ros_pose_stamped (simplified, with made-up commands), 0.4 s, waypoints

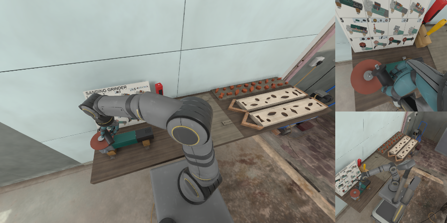R 345 346 199, -23 57 -79, 53 -61 -59, 23, tips 12 20 104, 17 56 105, 3 57 105. Base. Camera 14 139 675, 63 -17 -76, -27 -96 0
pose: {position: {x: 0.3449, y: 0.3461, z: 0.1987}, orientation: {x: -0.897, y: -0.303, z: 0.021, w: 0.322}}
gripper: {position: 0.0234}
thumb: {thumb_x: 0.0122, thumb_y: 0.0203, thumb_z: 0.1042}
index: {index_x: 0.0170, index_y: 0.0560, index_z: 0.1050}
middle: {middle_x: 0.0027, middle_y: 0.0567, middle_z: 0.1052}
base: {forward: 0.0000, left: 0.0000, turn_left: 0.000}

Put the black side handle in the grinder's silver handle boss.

pose: {position: {x: 0.2625, y: 0.3907, z: 0.1820}, orientation: {x: -0.922, y: -0.131, z: 0.091, w: 0.354}}
gripper: {position: 0.0088}
thumb: {thumb_x: 0.0141, thumb_y: 0.0464, thumb_z: 0.0952}
index: {index_x: 0.0168, index_y: 0.0390, index_z: 0.0990}
middle: {middle_x: 0.0034, middle_y: 0.0460, middle_z: 0.1013}
base: {forward: 0.0002, left: 0.0002, turn_left: 0.000}
